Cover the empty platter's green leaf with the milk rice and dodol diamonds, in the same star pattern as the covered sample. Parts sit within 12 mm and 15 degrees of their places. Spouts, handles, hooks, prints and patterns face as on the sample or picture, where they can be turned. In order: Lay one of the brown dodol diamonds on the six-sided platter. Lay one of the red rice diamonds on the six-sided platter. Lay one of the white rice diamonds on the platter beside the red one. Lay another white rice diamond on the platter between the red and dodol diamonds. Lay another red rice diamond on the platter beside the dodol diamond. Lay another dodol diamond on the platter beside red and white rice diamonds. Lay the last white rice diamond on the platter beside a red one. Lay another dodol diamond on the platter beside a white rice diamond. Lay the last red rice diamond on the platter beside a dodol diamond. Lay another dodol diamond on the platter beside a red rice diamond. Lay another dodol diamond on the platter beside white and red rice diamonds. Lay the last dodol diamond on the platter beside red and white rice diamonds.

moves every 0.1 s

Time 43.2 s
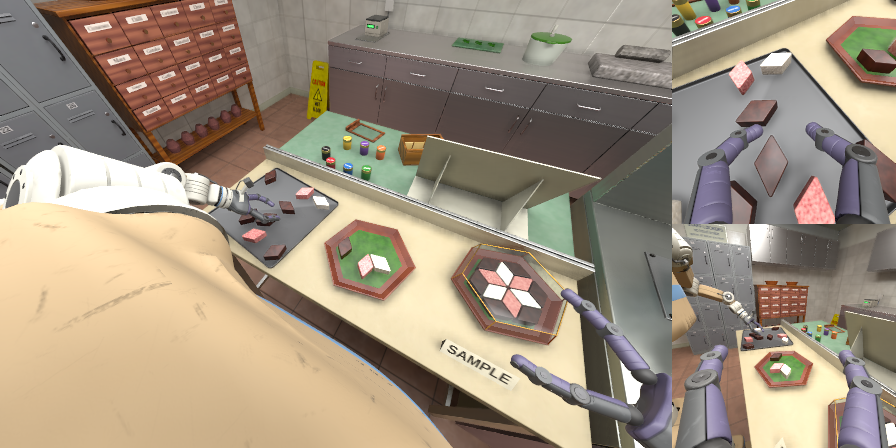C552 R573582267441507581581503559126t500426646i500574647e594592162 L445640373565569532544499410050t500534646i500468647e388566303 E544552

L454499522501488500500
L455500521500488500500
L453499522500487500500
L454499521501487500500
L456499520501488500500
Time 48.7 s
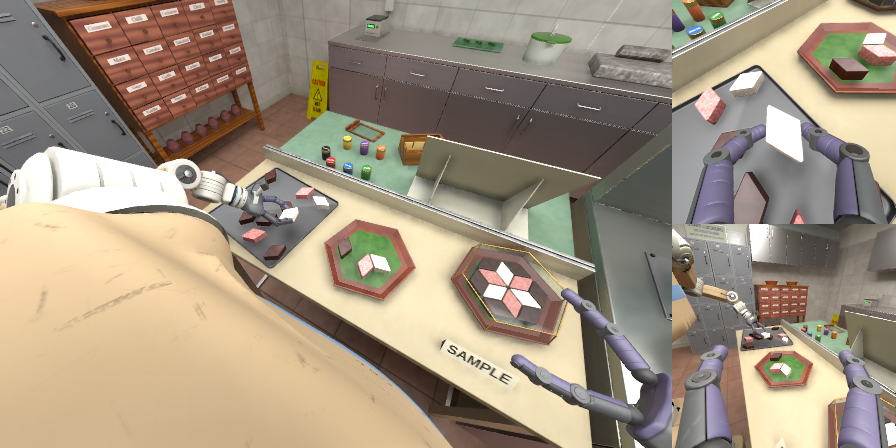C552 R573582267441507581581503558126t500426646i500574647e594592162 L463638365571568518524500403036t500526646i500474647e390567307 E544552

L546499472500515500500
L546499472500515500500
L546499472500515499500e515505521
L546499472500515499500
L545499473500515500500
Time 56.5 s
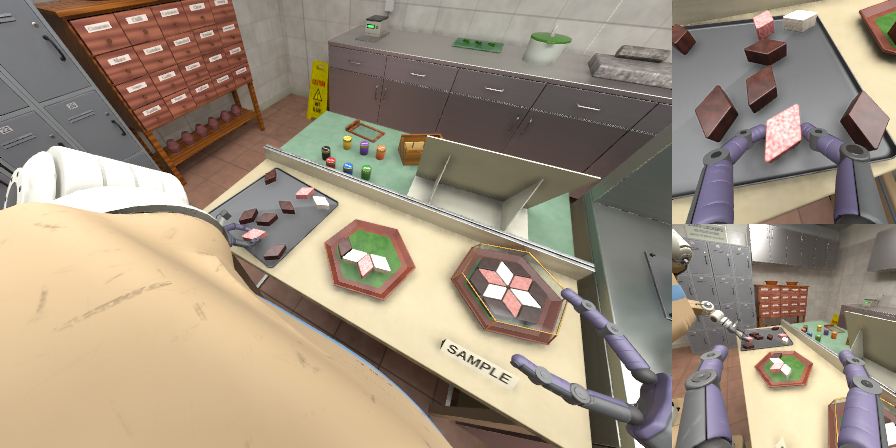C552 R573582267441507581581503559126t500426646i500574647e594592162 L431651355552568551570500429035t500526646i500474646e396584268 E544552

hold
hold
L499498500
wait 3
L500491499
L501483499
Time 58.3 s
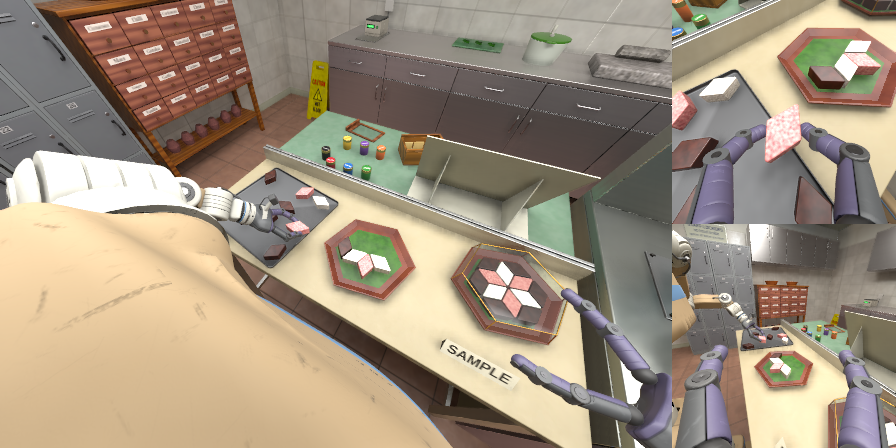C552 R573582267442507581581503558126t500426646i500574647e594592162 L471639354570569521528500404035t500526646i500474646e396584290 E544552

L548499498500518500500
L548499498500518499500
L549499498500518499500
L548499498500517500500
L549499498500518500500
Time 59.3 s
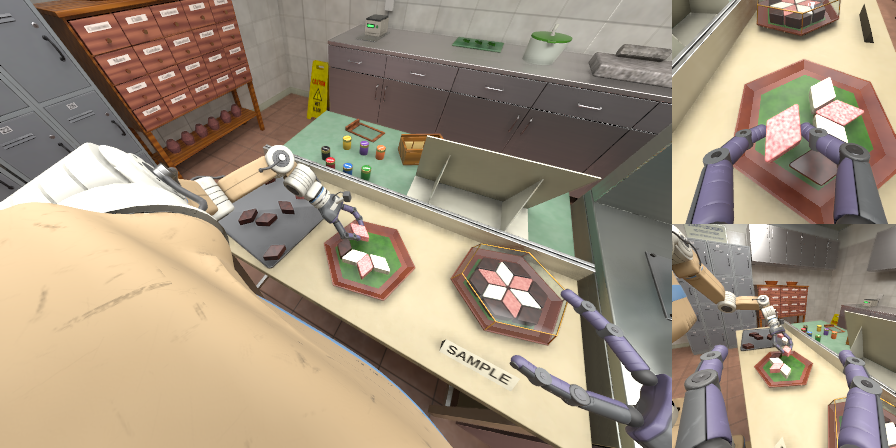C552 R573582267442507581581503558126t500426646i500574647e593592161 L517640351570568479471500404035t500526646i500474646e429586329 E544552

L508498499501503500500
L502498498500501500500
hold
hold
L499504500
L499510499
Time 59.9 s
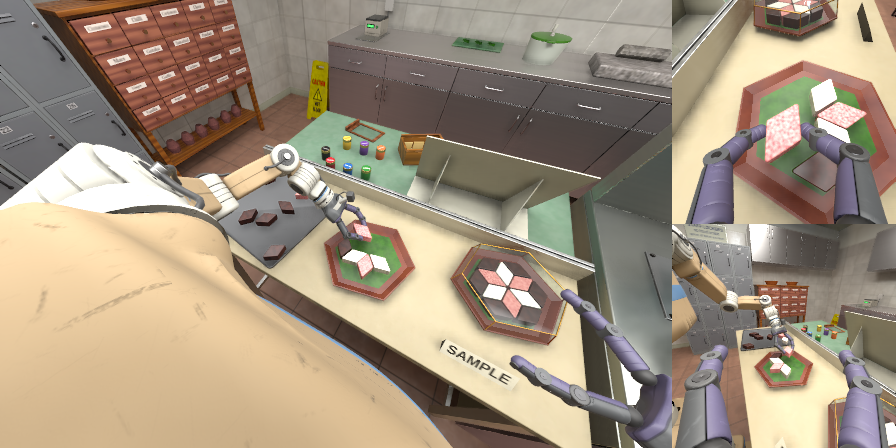C552 R573582267441507581581503559126t500426646i500574647e593592162 L519641351569568477469500405035t500526646i500474646e432586331 E544552

L500515499
L500517499
L500514499
L499510499t500496499i500506499
L499505499t500499500i500502500
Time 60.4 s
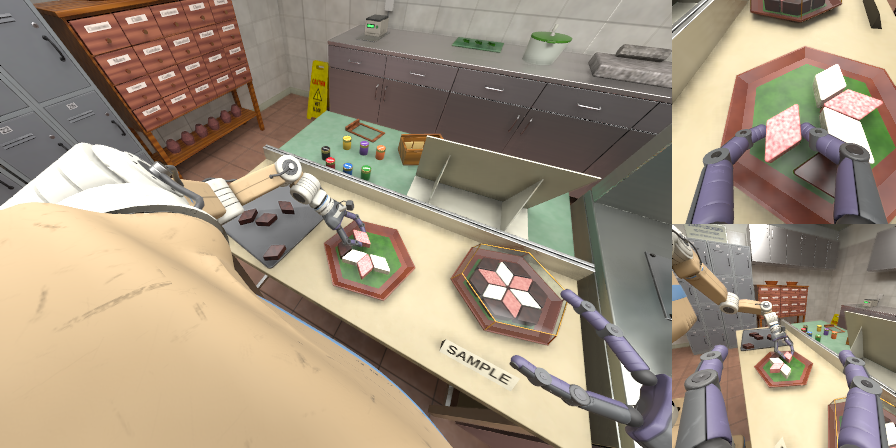C552 R573582267441507581581503558126t500426646i500574647e593592161 L519649351570568477469500405035t500526646i500474647e435587330 E544552

Lt500501500i500499500
Lt500503500i500497500
Lt500504500i500496500
hold
Lt500502500
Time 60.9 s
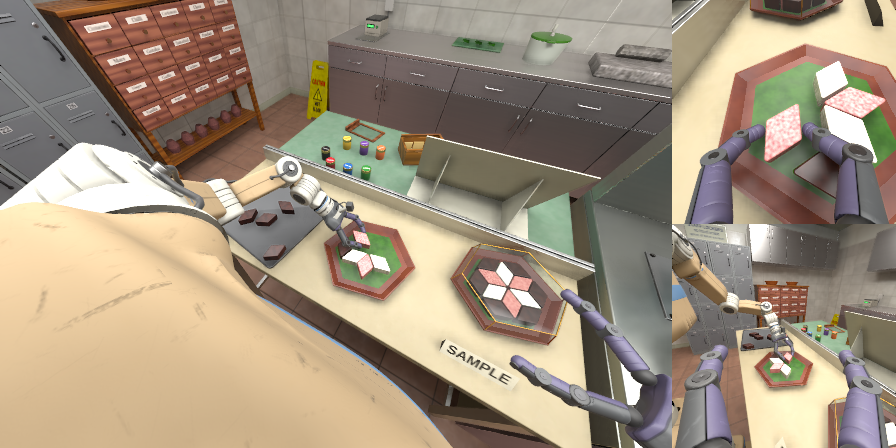C552 R573583267441507581581503559126t500426646i500574647e593592162 L519650351569568477469500405044t500530646i500470647e435588330 E544552

hold
L500498499499500500500t500503500i500498500
L500495500494500502500
L501492500488500504500
L502492500486500505500e524483521
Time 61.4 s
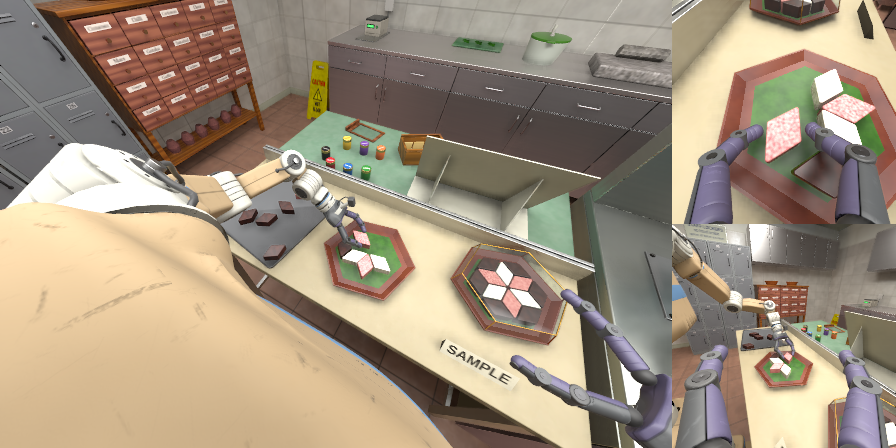C552 R573582267442507581581503558126t500426646i500574647e593592162 L519648351567568469470487406049t500533646i500468647e439585333 E544552

L503494499487500504500e524481520
L499495496492500503500e512489511
L495497491e496498501
L493498488e488503497
L494498487e487503496
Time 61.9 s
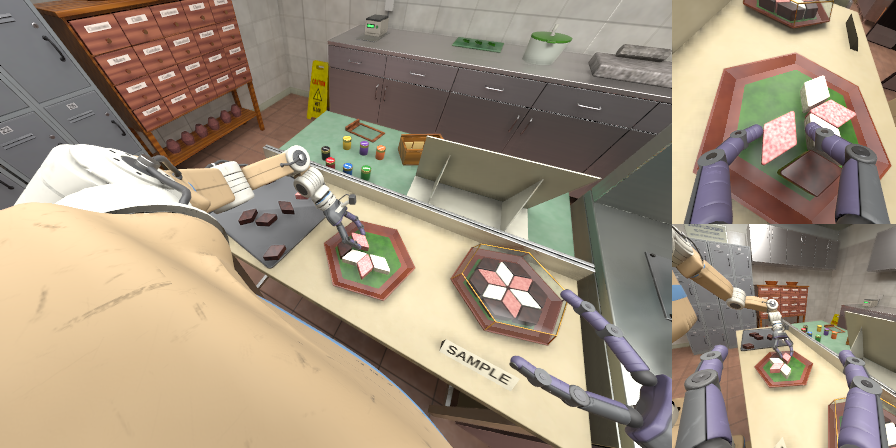C552 R573582267441507581581503559126t500426646i500574647e593592161 L518647348564567463470477407049t500533646i500467647e441581337 E544552

L495498488e488502497
L495498490e490501498
L497498493
hold
hold
hold
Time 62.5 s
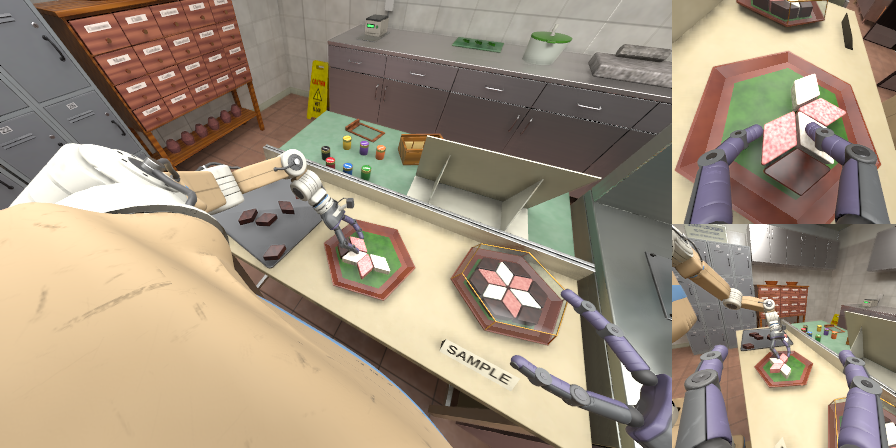C552 R573582267441507581581503559126t500426646i500574647e593592162 L516647345564567463470477407049t500533646i500467647e436582335 E544552

L500492500501500499500
L498485502503500498500
L487482505505498498500
L475483508506496498500
L464487510505494499500
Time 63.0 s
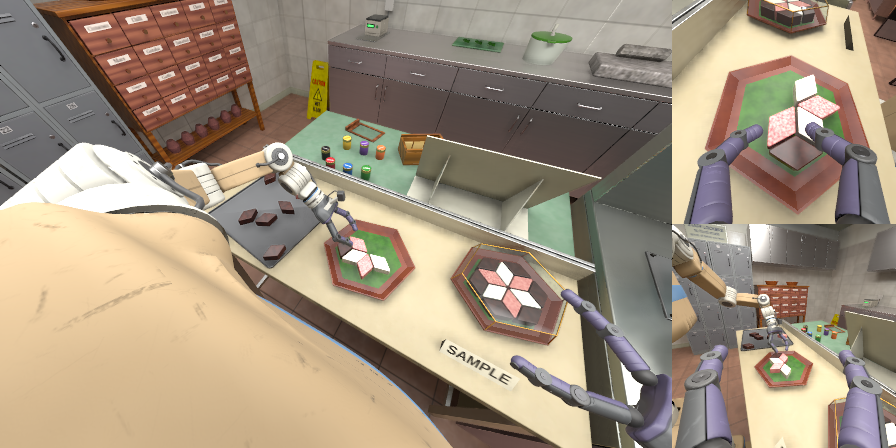C552 R573582267441507581581503559126t500426646i500574647e593592161 L509639348568568471474485405049t500533646i500467647e426580333 E544552

L457493511504492499500
L454497511503491499500
L451498512502491499500
L450499512502491499500
L451500511502491499500
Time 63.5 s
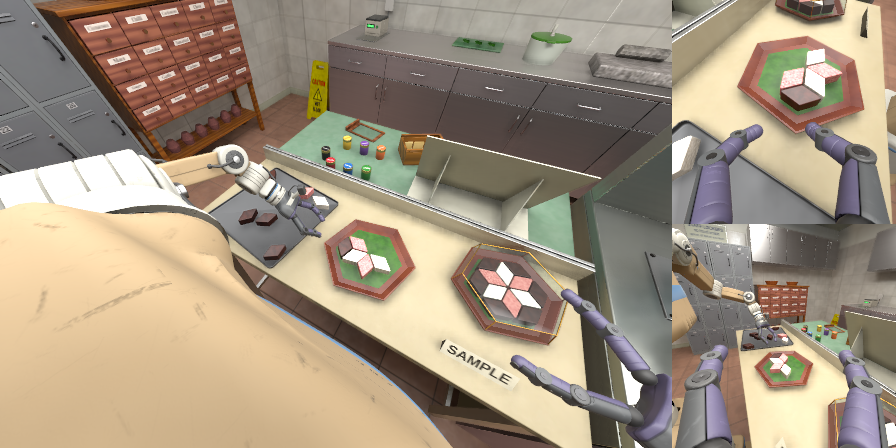C552 R573582267441507581581503559126t500426646i500574647e594592162 L484638356572568486490490401049t500533646i500467647e405570326 E544552

L451500511502491500500
L450500511502491500500
L451501510502491500500
L450501511502491501500
L449500511502491501500
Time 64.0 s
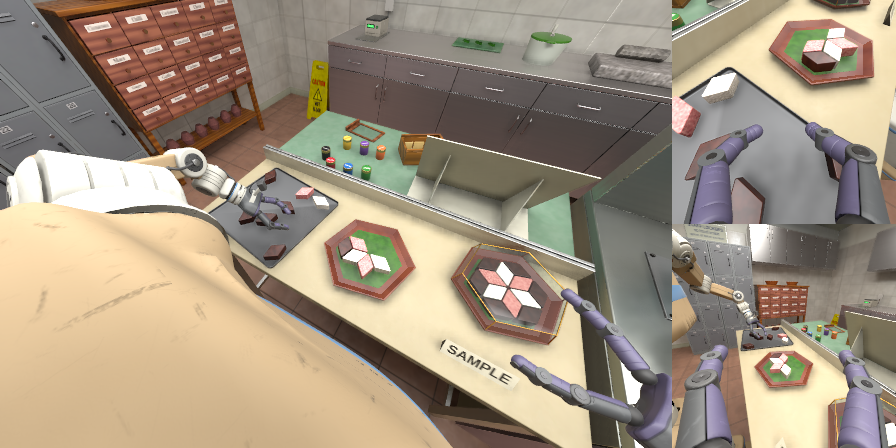C552 R573582267441507581581503559126t500426646i500574647e594592162 L457639363573568501507494400049t500533646i500467647e393563316 E544552

L451500511502491500500
L451501511502491500500
L451500511502491501500
L453500511502491501500
L454500511502491501500
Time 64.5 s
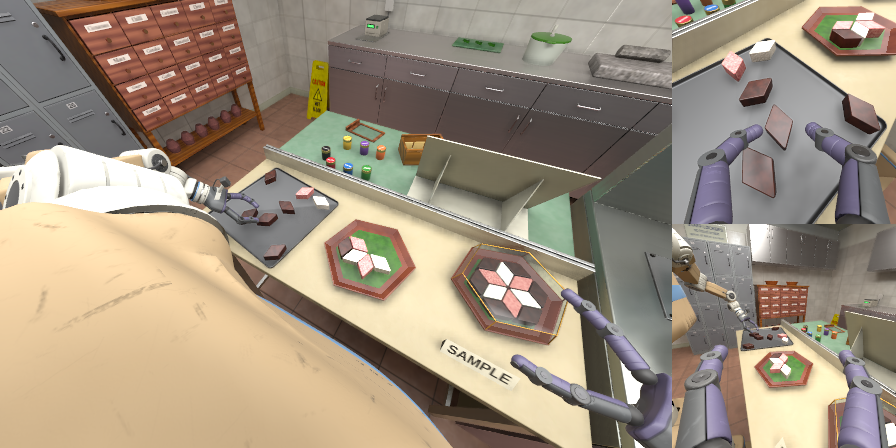C552 R573582267441507581581503559126t500426646i500574647e594592162 L430639371572568515523497403049t500533646i500467647e390560313 E544552

L459500509502492501500
L466500507502494501500
L476499505501496501500
L485499503501497500500
L492499501
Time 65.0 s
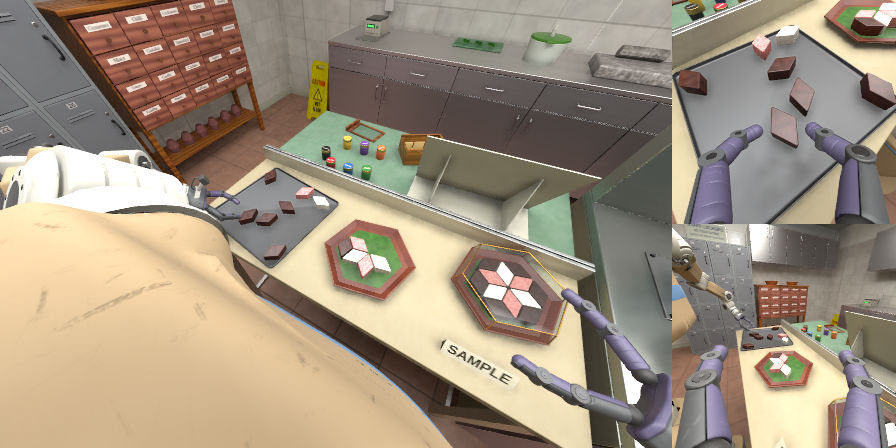C552 R573582267441507581581503558126t500426646i500574647e594592162 L416640375570568523532500405049t500533646i500467647e391558315 E544552

hold
hold
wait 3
L501498498
hold
hold
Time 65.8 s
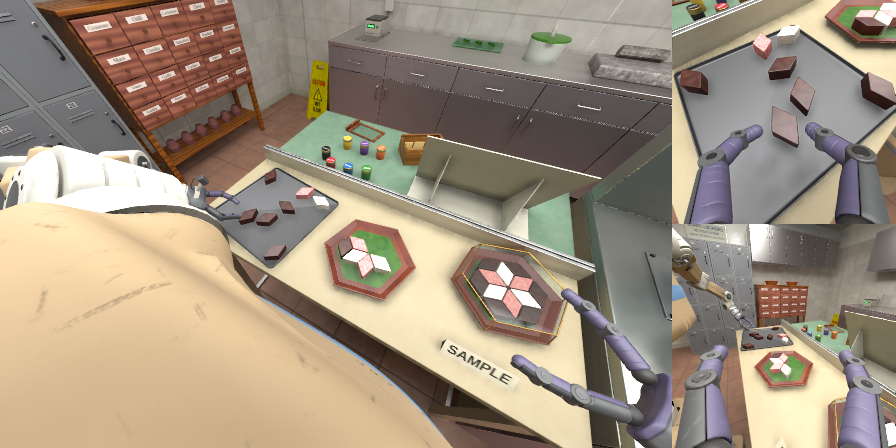C552 R573582267441507581581503558126t500426646i500574647e594592162 L416640375570568523532500405049t500533646i500467647e391558315 E544552

hold
L506504500
L511509501500499501500
L513514503
L513518503500499500500
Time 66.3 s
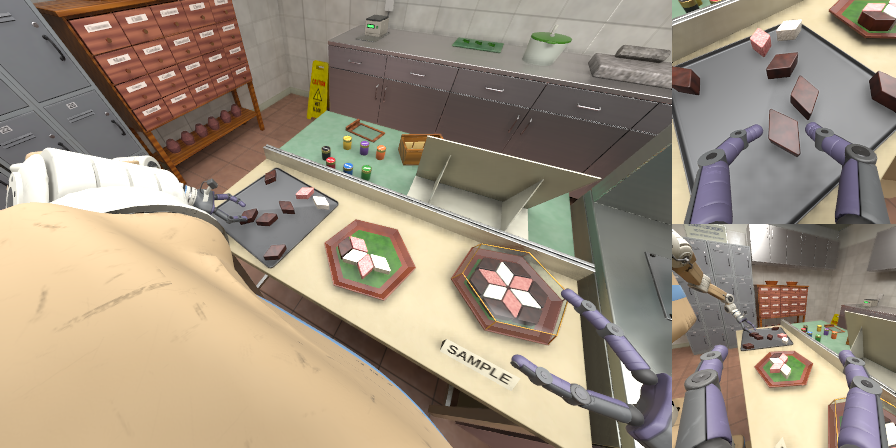C552 R573582267441507581581503558126t500426646i500574647e594592162 L420645376569568524533500405049t500533646i500467647e392562316 E544552

L508517501
L502513499
L500506499
hold
hold
Lt500495500i500505500
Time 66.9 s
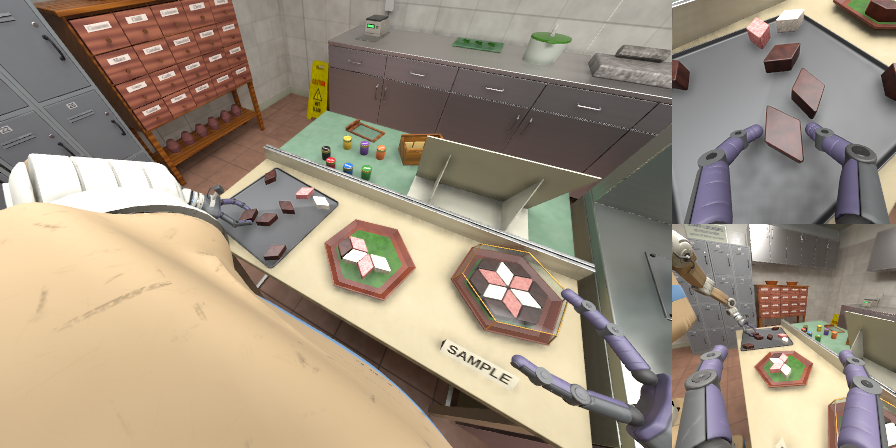C552 R573582267441507581581503558126t500426646i500574647e594592162 L421651376569568524533500406049t500533646i500468647e396565318 E544552

hold
Lt500495500i500506500
Lt500495500i500506500
Lt500495500i500506500
Lt500497499i500504499
Lt500495498i500508497
hold
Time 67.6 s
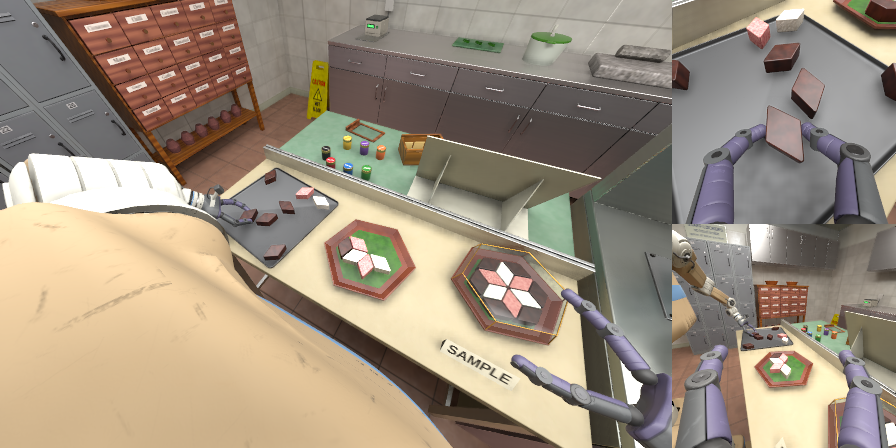C552 R573582267441507581581503558126t500426646i500574647e594592162 L421651376569569524533500406037t500527646i500473647e396565318 E544552

Lt500494499i500509498
hold
hold
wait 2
L500491498
L500483498
